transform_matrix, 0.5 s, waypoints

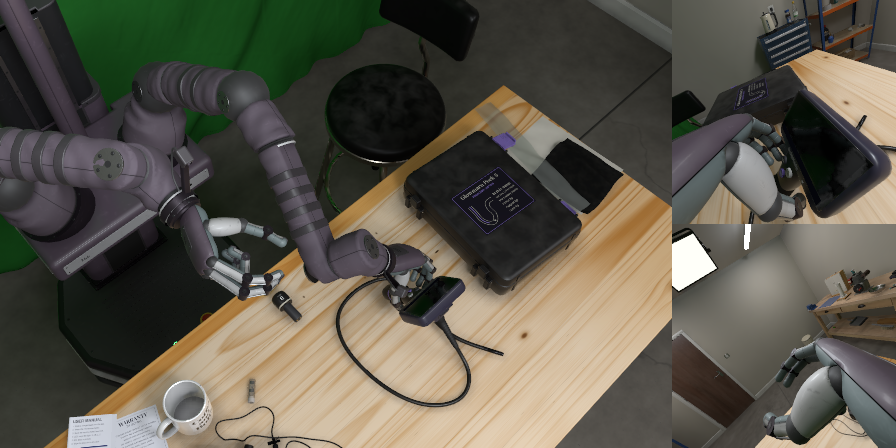R 708 19 480, 71 64 -30, 68 -74 1, 44, tips 15 12 140, 23 71 141, 6 71 140, -9 33 70, -22 32 63. L 781 290 79, 25 -3 -97, 2 -100 3, 54, tips 15 -7 139, 21 -76 141, 4 -77 140, -12 -77 136, -27 -80 121. Camera 1139 -265 1428, -37 35 -86, 68 73 1
right matrix: 0.212 0.676 0.706 0.708 0.208 -0.737 0.643 0.019 0.955 0.011 -0.297 0.480; gripper: 0.044; thumb: 0.015 0.012 0.140; index: 0.023 0.071 0.141; middle: 0.006 0.071 0.140; ring: -0.009 0.033 0.070; little: -0.022 0.032 0.063
left matrix: 0.967 0.022 0.255 0.781 0.030 -0.999 -0.025 0.290 0.254 0.032 -0.967 0.079; gripper: 0.054; thumb: 0.015 -0.007 0.139; index: 0.021 -0.076 0.141; middle: 0.004 -0.077 0.140; ring: -0.012 -0.077 0.136; little: -0.027 -0.080 0.121

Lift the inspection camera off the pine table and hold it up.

right matrix: 0.211 0.676 0.706 0.708 0.208 -0.737 0.643 0.018 0.955 0.011 -0.296 0.480
left matrix: 0.966 0.022 0.256 0.781 0.030 -0.999 -0.025 0.290 0.255 0.032 -0.966 0.078; gripper: 0.045; thumb: 0.015 -0.011 0.139; index: 0.021 -0.070 0.141; middle: 0.004 -0.071 0.140; ring: -0.012 -0.071 0.136; little: -0.027 -0.074 0.121
